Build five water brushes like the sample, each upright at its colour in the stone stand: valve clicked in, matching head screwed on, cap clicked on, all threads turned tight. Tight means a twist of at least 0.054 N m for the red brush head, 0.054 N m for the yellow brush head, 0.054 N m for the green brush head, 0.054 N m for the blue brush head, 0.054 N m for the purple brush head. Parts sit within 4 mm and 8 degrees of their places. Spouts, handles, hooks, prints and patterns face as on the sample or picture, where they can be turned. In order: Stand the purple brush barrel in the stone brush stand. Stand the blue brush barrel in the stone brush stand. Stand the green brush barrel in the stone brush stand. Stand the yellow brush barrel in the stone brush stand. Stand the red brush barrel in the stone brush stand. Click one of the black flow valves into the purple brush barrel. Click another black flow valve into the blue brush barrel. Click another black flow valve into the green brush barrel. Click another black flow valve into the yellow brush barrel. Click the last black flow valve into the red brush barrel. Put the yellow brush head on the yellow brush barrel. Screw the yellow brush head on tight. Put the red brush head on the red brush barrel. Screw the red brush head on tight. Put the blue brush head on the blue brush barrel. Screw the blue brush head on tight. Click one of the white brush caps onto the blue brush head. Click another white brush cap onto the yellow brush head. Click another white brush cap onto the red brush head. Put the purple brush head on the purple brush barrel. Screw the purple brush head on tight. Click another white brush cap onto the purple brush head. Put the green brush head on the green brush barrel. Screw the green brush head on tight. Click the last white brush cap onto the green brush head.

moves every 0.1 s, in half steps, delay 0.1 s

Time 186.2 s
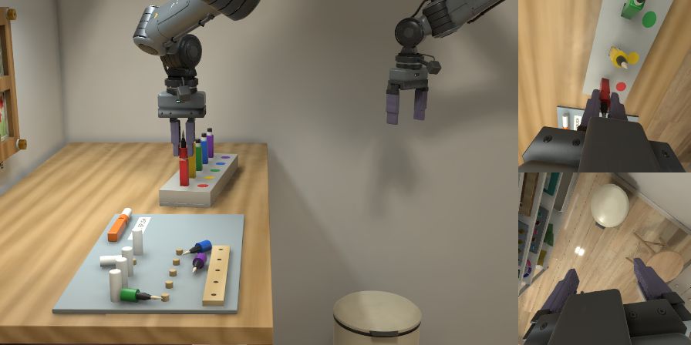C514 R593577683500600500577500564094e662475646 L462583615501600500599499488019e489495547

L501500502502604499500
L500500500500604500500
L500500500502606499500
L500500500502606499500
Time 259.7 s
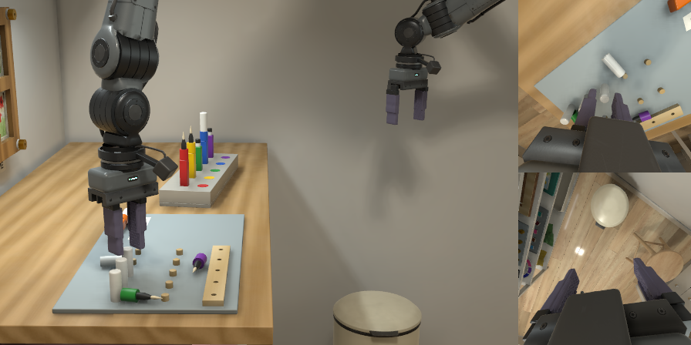C514 R593577683500600500577500564094e662475646 L451596507500600500571500571029e466454523

L499516498
L501510497
hold
L500502500
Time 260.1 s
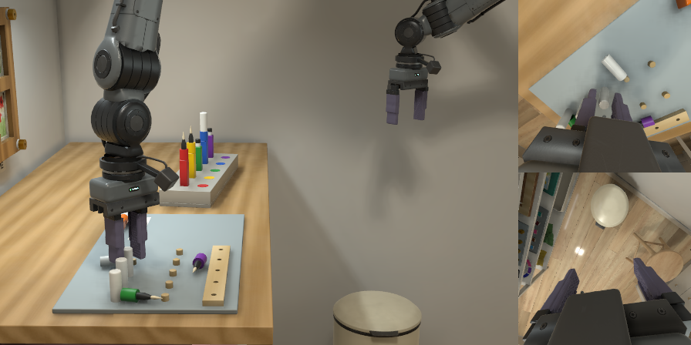C514 R593577683500600500577500564094e662475646 L451600507500600500571500571029e467458525

L498500501500500500471
L500500500
hold
hold
hold
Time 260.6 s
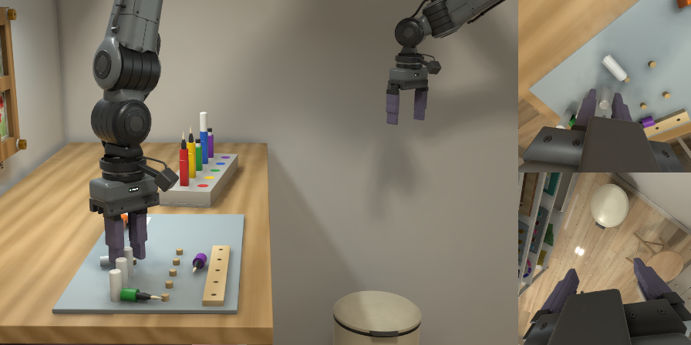C514 R593577683500600500577500564094e662475646 L451601507500600500571500571024e467458525

hold
hold
hold
L500480500
L500460504
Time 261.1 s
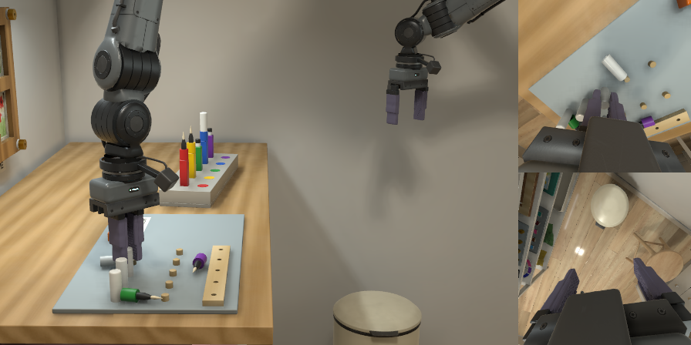C514 R593577683500600500577500564094e662475646 L451600507500600500571500571016e467458525

L500446522500496500500
L506440551502492499500
L507444575502490499500
L509452588500490500500
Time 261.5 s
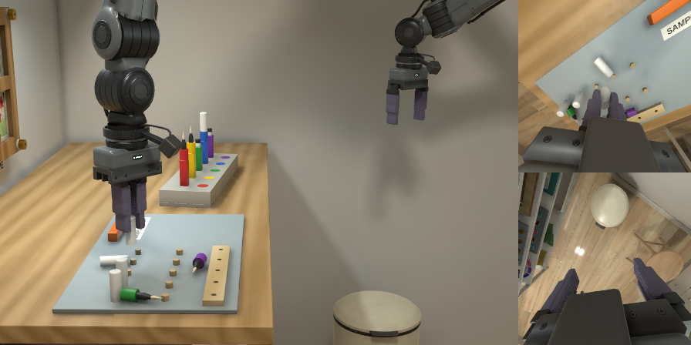C514 R593577683500600500577500564094e662475646 L452588514500600500568500574016e465445521

L510458598500490500500
L511464600500492500500
L510468598500492500500
L511470600501492497500
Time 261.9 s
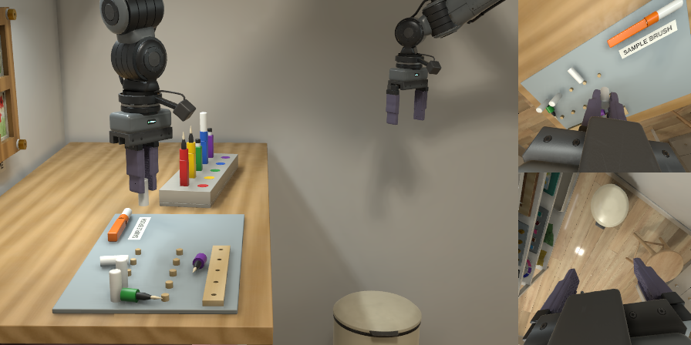C514 R593577683500600500577500564094e662475646 L454579536499600499562501578016e464436519

L509472601502492499500
L510472603500494500500
L512474602500494500500
L512476602500492500500
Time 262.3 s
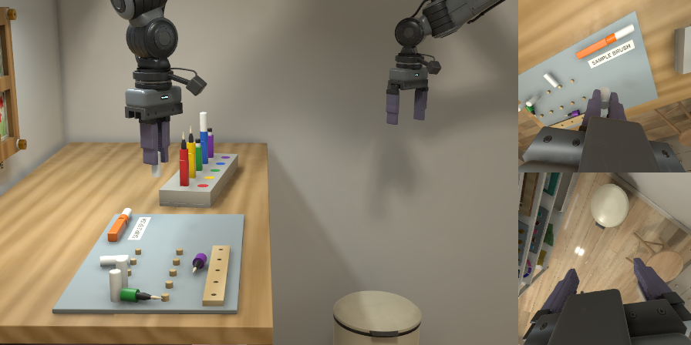C514 R593577683500600500577500564094e662475646 L456572558500600500558500581016e463436521

L512478602499492498500
L511480605499492498500e476538537
L509480605500492500500e474540545
L510480603500492500500
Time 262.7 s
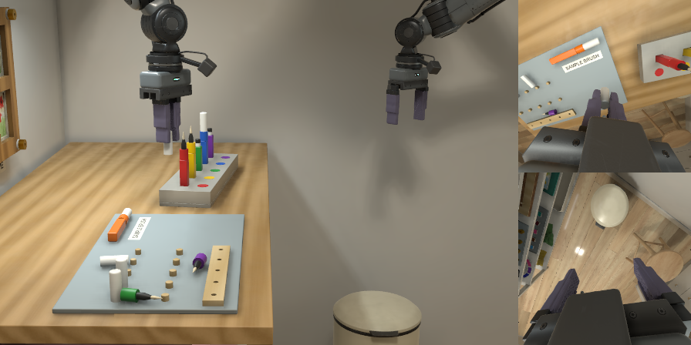C514 R593577683500600500577500564094e662475646 L459567581500600499553500585016e459443526

L512482602500492500500
L511484605500492500500
L511486605500492500500
L511486605500492500500
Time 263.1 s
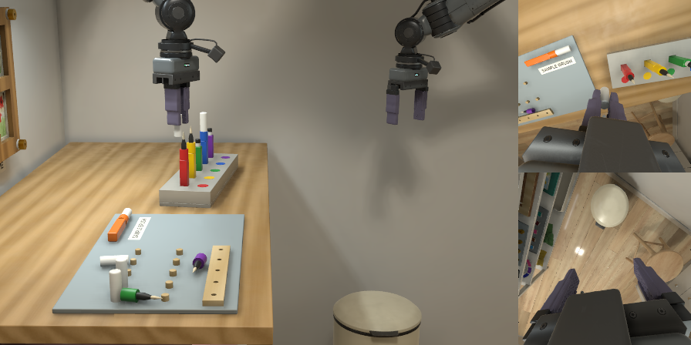C514 R593577683500600500577500564094e662475646 L461564601500600500548500588016e454453539

L511490605500492500500
L511494600500492500500e483538590
L509502583500490500500
L506508560500490500500
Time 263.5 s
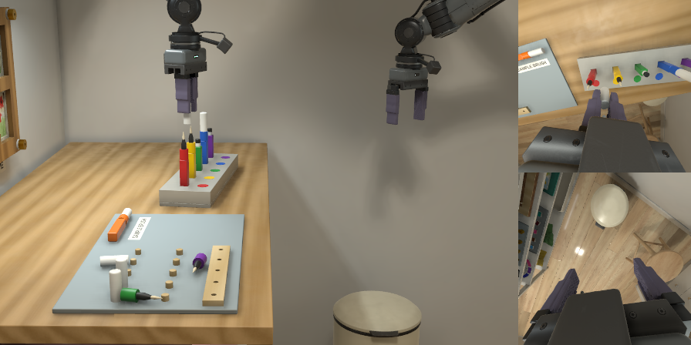C514 R593577683500600500577500564094e662475646 L464561626500600500542500591016e450463557

L505508531500494500500
L501502511
hold
hold
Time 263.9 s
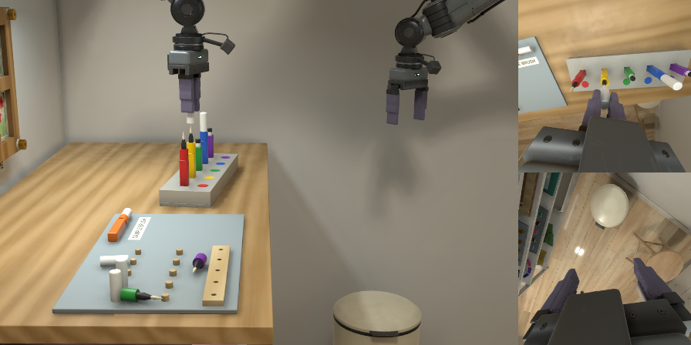C514 R593577683500600500577500564094e662475646 L464562632500600500538500593016e449467565

L500512500
L499524498
L501532497
L502534499
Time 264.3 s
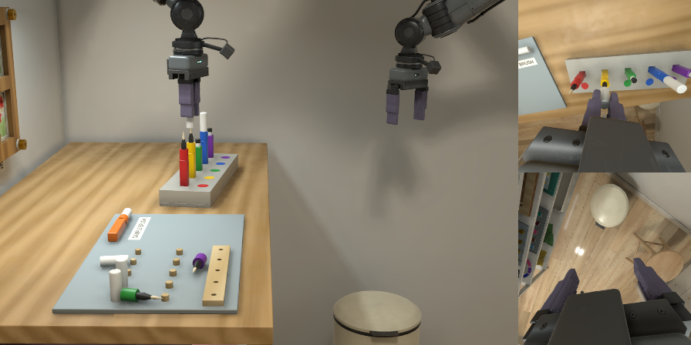C514 R593577683500600500577500564094e662475646 L464566632500600500538500592016e450468565

L500534500
L500528500
L501524497
L503522496
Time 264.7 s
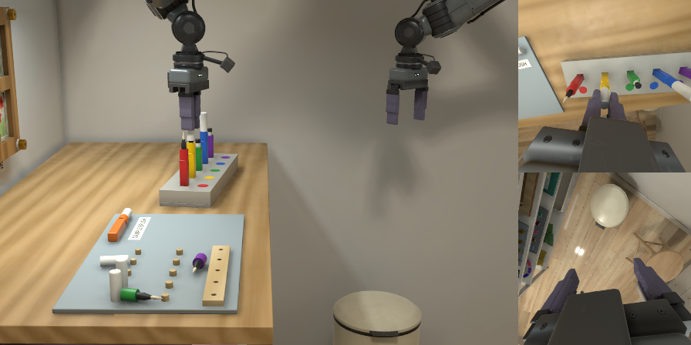C514 R593577683500600500577500564094e662475646 L464573632500600500538500592016e451471566

L506522495
L509530491
L509532491
L509524491
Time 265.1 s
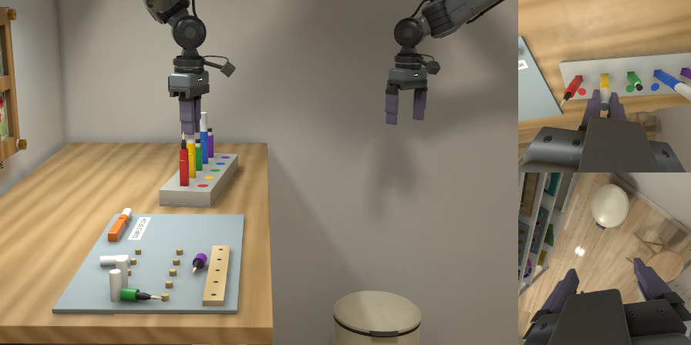C514 R593577683499600500577500564094e662475646 L464575632500600500538500592017e452472566

L504508495
L499494498
L498484501
L498478501
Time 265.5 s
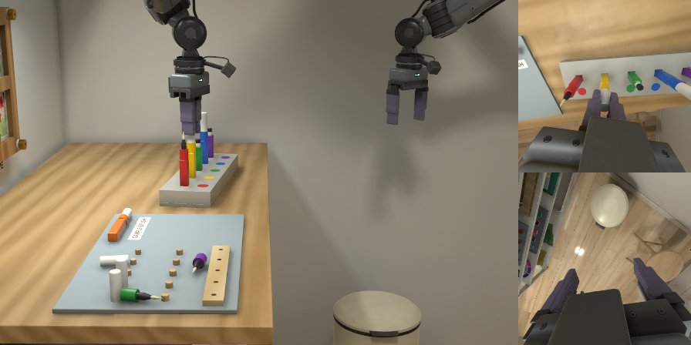C514 R594577683500600500577500564094e662475646 L464574632500600500538500592016e452472566

L498484501
hold
hold
hold
L500514500e498500505
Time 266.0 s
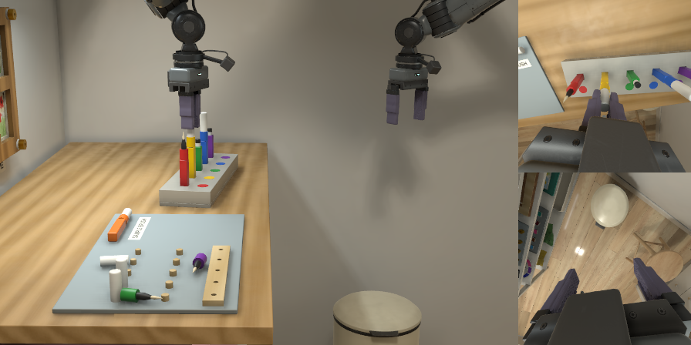C514 R593577683500600500577500564094e662475646 L464572632501600500538500592016e452471566

L500524500500500500513
L500518500
hold
hold
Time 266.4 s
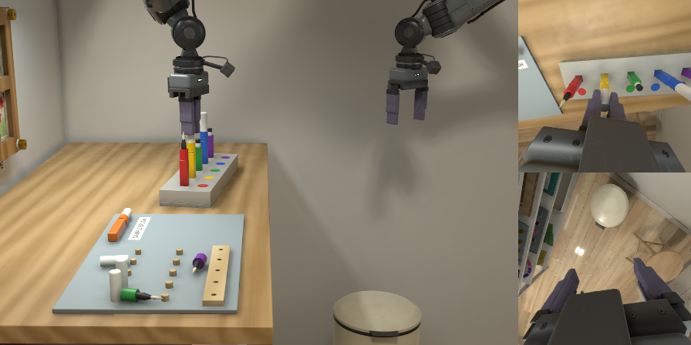C514 R593577683500600500577500564094e662475646 L464575632501600500538500592021e452471567

L500498500
L500482500
L500466500
L499460498
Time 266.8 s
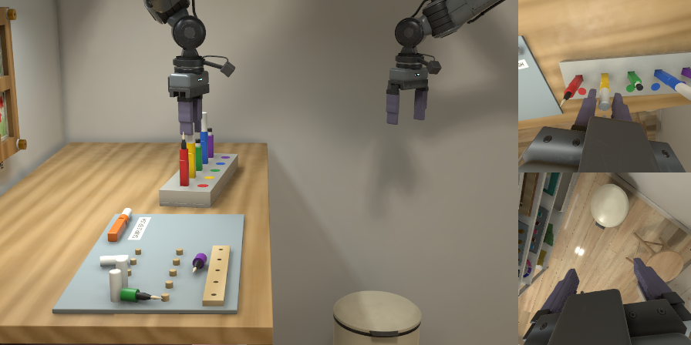C514 R593577683500600500577500564094e662475646 L464575632501600500538500592029e452471566

L499462494
L491472464503492505500
L484484429504484512500
L484498403504482512500
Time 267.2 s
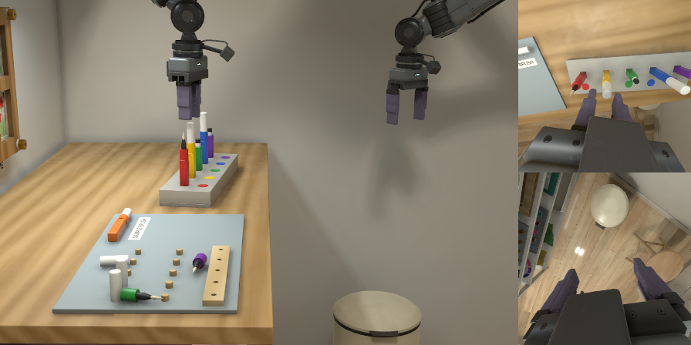C514 R593577683500600500577500564094e662475646 L463566629499600501536500593029e450467561

L484506398504484512500
L482512395504486512500
L482514395503488510500
L480516396502488508500
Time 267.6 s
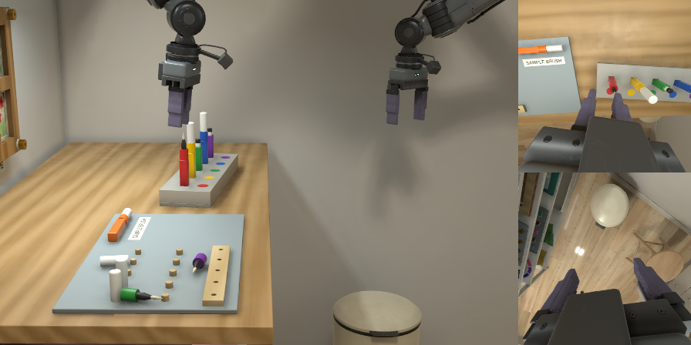C514 R593577683500600500577500564094e662475646 L460566610490600502525500597029e454458541

L481518397503488510500
L482520395503488510500
L482522395502490508500
L481522397500490509500
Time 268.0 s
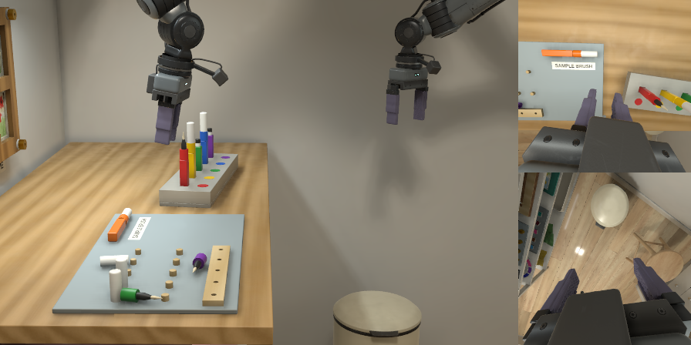C514 R593577683500600500577500564094e662475646 L456570584482598503515500599029e460447527

L482522399501488511500
L483526396503488510500
L481526397502488508500
L482528399500488509500
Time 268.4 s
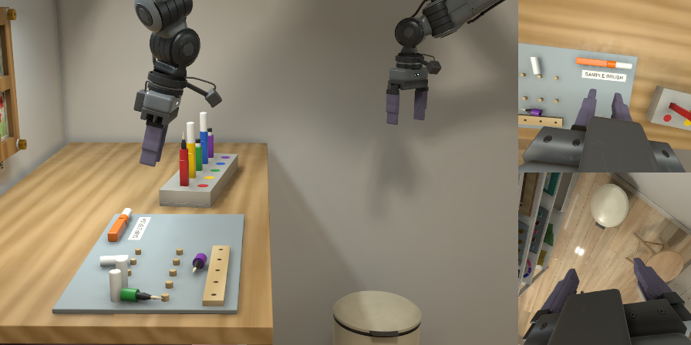C514 R593577683500600500577500564094e662475646 L452576561476597502506500600029e463440521

L482530399500488509500
L484534398501488511500
L483536401499488512500
L485542404499486512500e505538509
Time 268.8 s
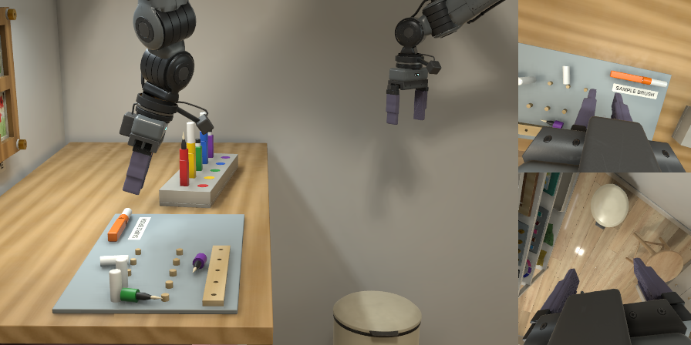C514 R593577683500600500577500564094e662475646 L447582538469595500497500600029e465442520

L484548412499486512500
L484548434498488510500
L495546455497488508500
L497528481
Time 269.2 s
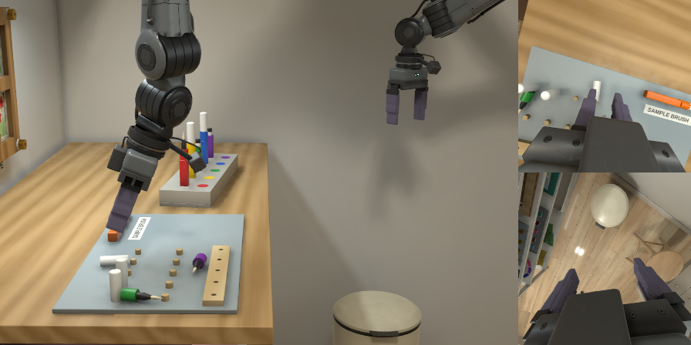C514 R593577683500600500577500564094e662475646 L444592519462592495487500599029e467452522

L500508496
hold
hold
L500522500
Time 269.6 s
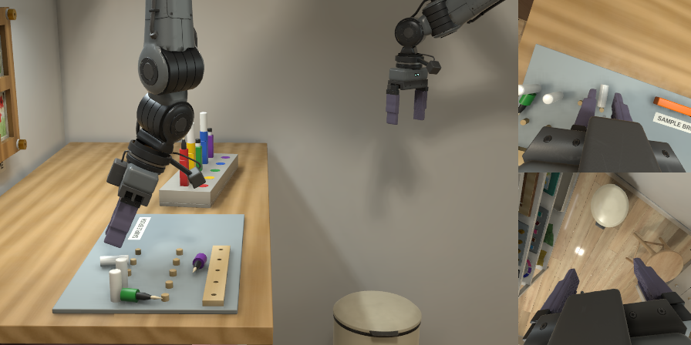C514 R593577683500600500577500564094e662475646 L443596516460591494484500599029e468456523

L500542500500502500500
L504540503
L503526501
L499516498
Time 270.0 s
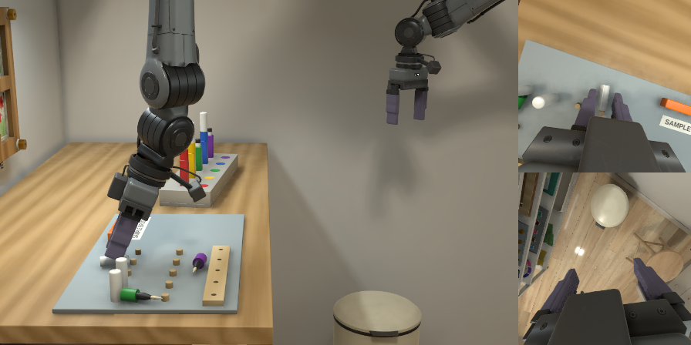C514 R593577683500600500577500564094e662475646 L444602517460591494485500599029e470463525

L499510498
hold
hold
L500500500500500500471
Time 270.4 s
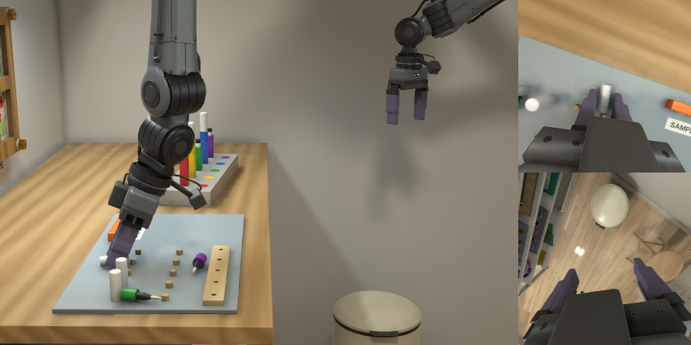C514 R593577683500600500577500564094e662475646 L444605516460591494485500599029e471465526

L500500500
hold
hold
hold
hold
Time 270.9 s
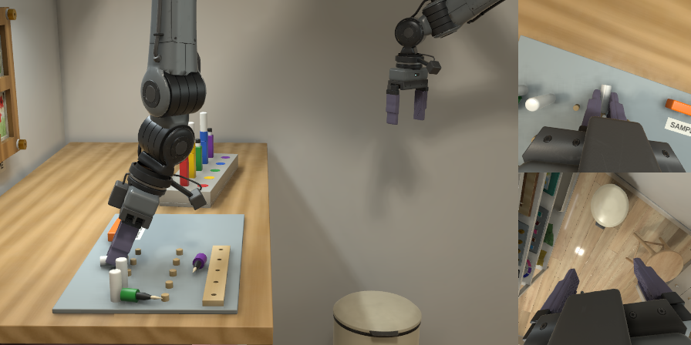C514 R593577683500600500577500564094e662475646 L444605517460591494485500599016e471465526

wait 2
L500480500
L501462502
L503454510503496487500
L508454525505492475500
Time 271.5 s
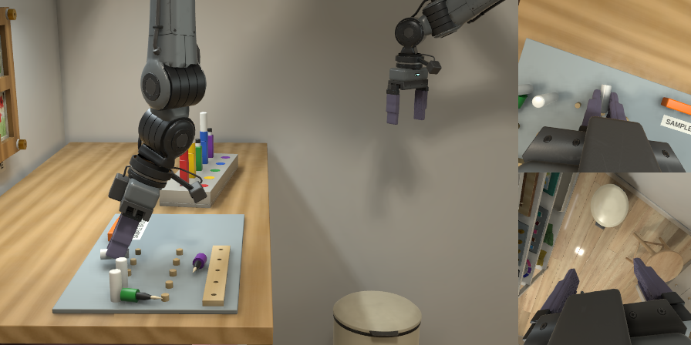C514 R593577683500600500577500564094e662475646 L444601517460591494485500599016e470461524

L509454545506488468500
L515456560507488465500
L517456572508488462500
L518458579509488461500
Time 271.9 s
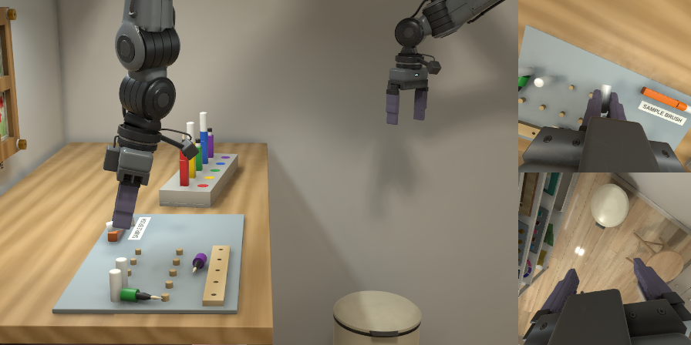C514 R593577683500600500577500564094e662475646 L446591525480598496478500597016e465447522

L519462585510488463500
L520464591511488465500
L519466594511488465500
L518466596511488465500
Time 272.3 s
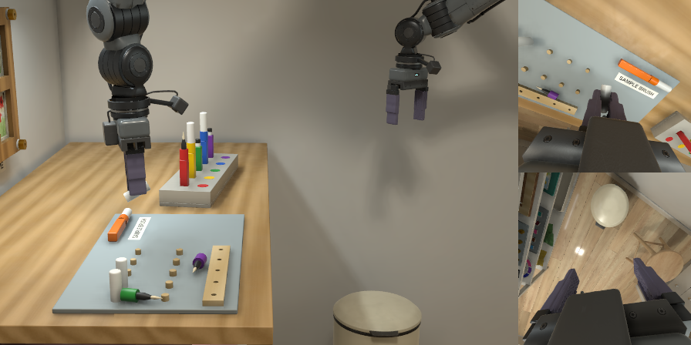C514 R593577683500600500577500564094e662475646 L450582544508600503469500595016e462441522

L518468596513490464500
L519470598514490466500e480522531
L519470598514488466500
L516470597514488466500
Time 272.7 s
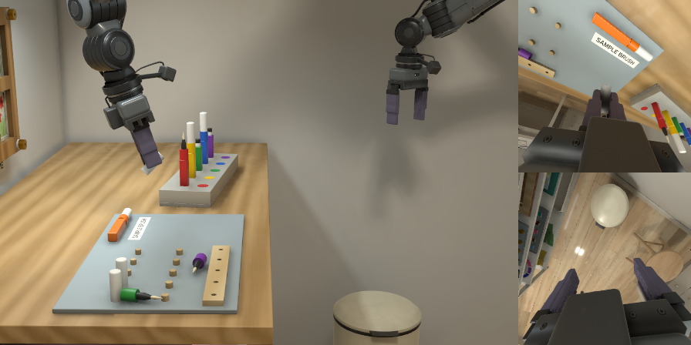C514 R593577683500600500577500564094e662475646 L454575565532594514461500592016e459445527

L517474595517488467500
L515474596518488469500
L514476594518488469500
L513478592518490469500
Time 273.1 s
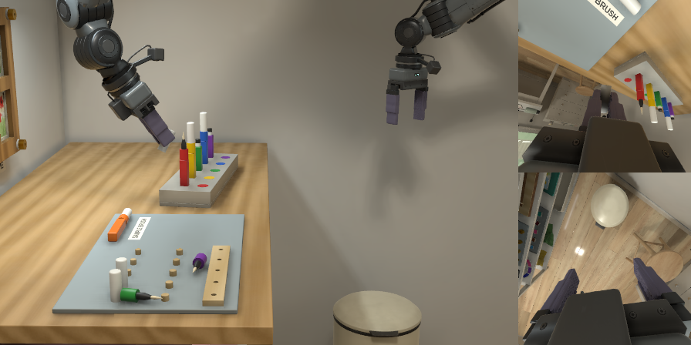C514 R593577683500600500577500564094e662475646 L458569583551582526454500589016e455452535

L515482587518490469500
L512484581518488470500
L510488571520488469500
L508492559519488472500
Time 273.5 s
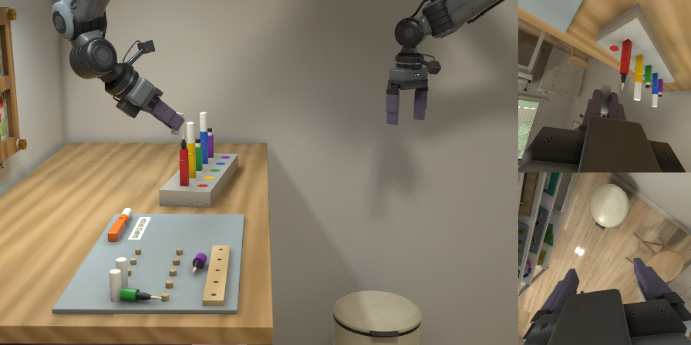C514 R593577683500600500577500564094e662475646 L461564605567561543446500584016e453461546

L508500541518490477500
L505504522513494482500e506540551
L501504511508496489500
hold
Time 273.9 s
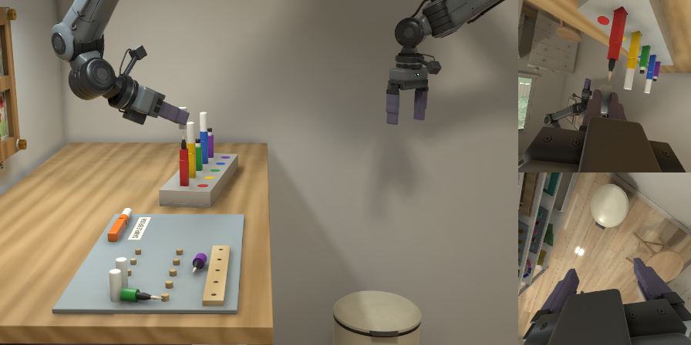C514 R593577683500600500577500564094e662475646 L462563615573542555440500580016e454470558

hold
hold
L501510502
L501522502
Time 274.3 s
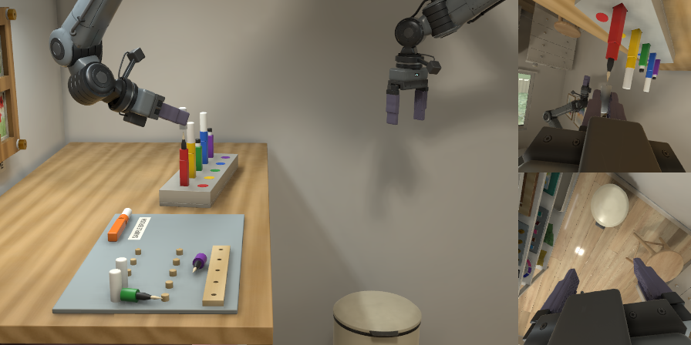C514 R593577683500600500577500564094e662475646 L462563615573540556439500579016e454471559

L501532502
L500536500
L500534500
L500528500
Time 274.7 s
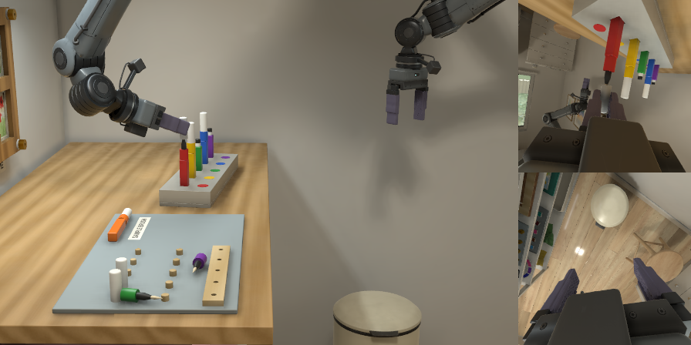C514 R593577683500600500577500564094e662475646 L462570616573540556439500579016e455475567

L502524499
L504524498
L507524496
L510530493
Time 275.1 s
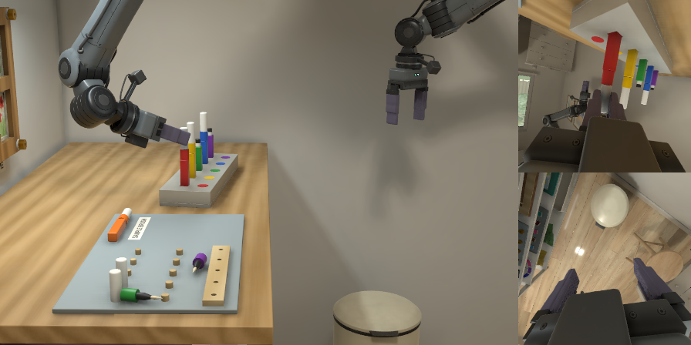C514 R593577683500600500577500564094e662475646 L462574616573539556439500579016e456479574

L512530494
L512528496
L505512497
L500498500
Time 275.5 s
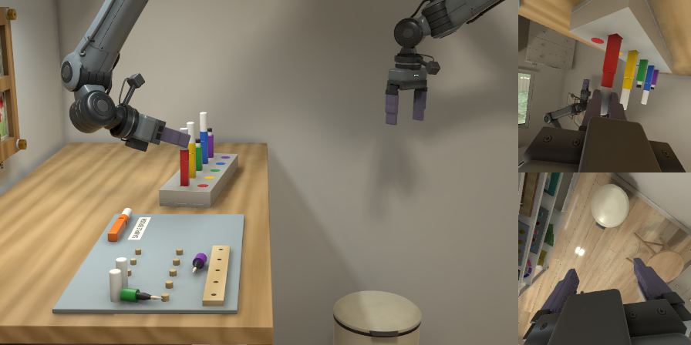C514 R593577683499600500577500564094e662475646 L463575616574537557439500579016e457480576

L498488501
L496482500
L497486499
hold
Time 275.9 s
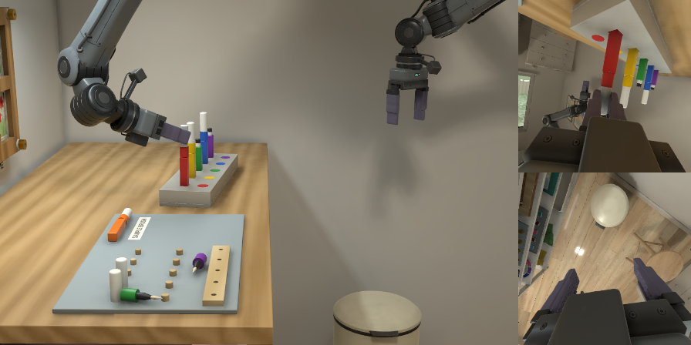C514 R593577683500600500577500564094e662475646 L463573616573540556439500579016e456478572

hold
hold
L497508499
L497514499501500502514
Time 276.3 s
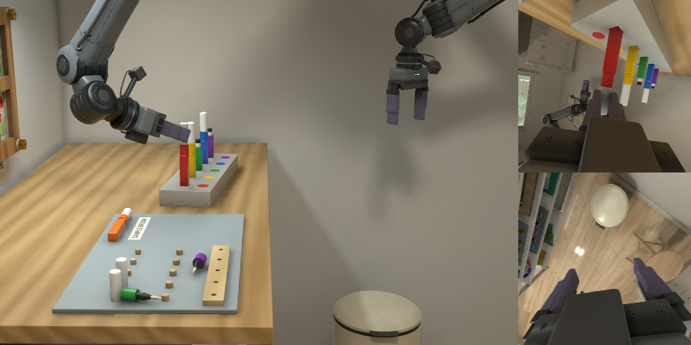C514 R593577683500600500577500564094e662475646 L463572616573539556439500579016e455477571

L497512499
hold
hold
L497500499498500501500
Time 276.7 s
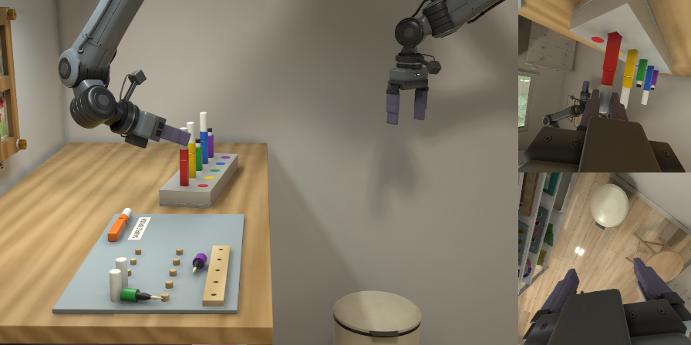C514 R593577683500600500577500564094e662475646 L463574616573539556439500580019e456479573

hold
L501498502
L503480501
L502460499
